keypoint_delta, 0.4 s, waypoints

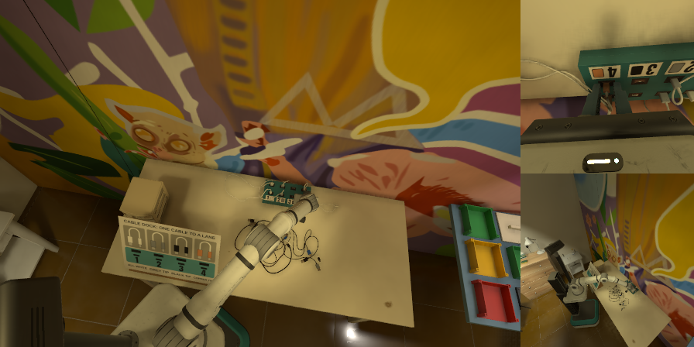R 300 1398 641, 9 87 49, -99 1 15, 20. Base. Camera 2194, 5 87 49, 100 -6 0

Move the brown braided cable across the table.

R495450479499506489492501497 B500500500
